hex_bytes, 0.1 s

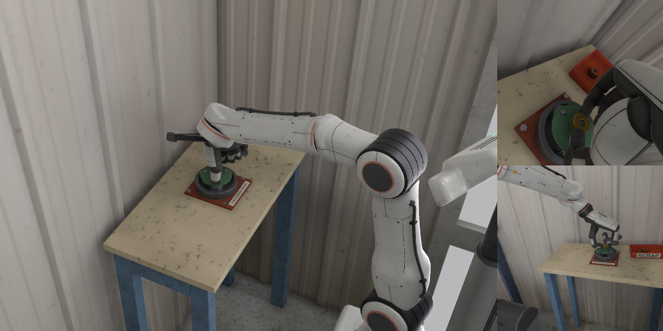R -57 1083 1243, -1 100 0, 7 0 100, 10, tips 25 45 153, 25 89 155, 9 62 98, -14 57 88, -30 57 78. Camera 1880, 1 65 76, 100 -2 0

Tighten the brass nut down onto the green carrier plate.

8008008007FC800924FFF8008008008008008008008007EE8018077EF7FB8067F0
